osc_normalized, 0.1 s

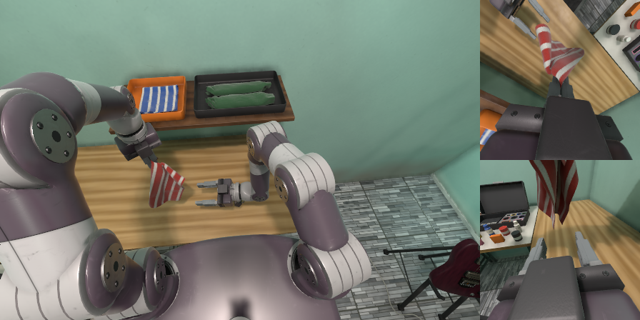R 359 109 925, 11 98 -15, 99 -9 11, 59. L 382 221 1126, -1 0 -100, -50 87 0, 6. Base. Head -6 56. Camera 13 -7 1649, 55 -6 -83, -10 -99 0

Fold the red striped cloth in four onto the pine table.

[-0.009, 0.025, 0.003, 0.101, 0.033, 0.044, -0.19, 0.000, 0.000, 0.000, 0.000, 0.000, 0.000, 0.95, 0.000, 0.000, 0.000, 0.000, 0.000]
